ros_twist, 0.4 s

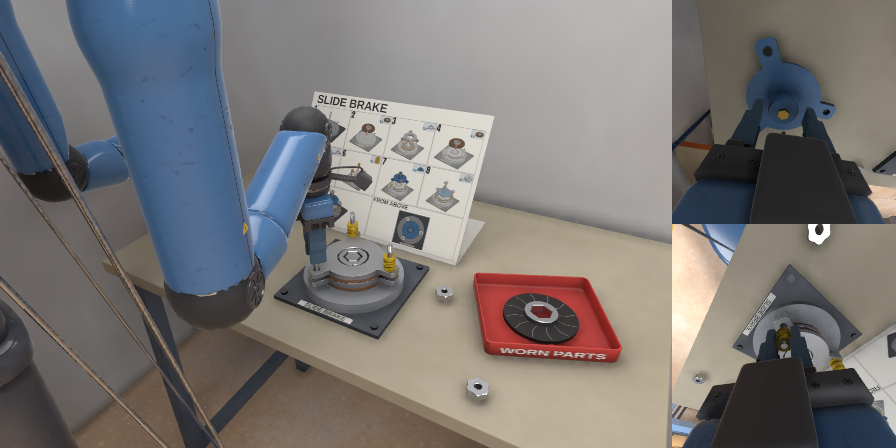R 369 -85 103, 0 0 -100, 55 83 0, 20. L 422 283 50, 0 -1 -100, 20 -98 1, 58. Base. Camera -140 -574 586, 65 56 -52, 63 -77 -4

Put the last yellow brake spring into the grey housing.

right_twist: {linear: {x: 0.000, y: 0.000, z: -0.047}, angular: {x: 0.00, y: 0.00, z: 0.00}}
right_gripper: {position: 0.000}
left_twist: {linear: {x: 0.001, y: 0.000, z: -0.048}, angular: {x: 0.00, y: 0.00, z: 0.00}}
left_gripper: {position: 0.058}
cmd_vel: {linear: {x: 0.000, y: 0.000}, angular: {z: 0.000}}
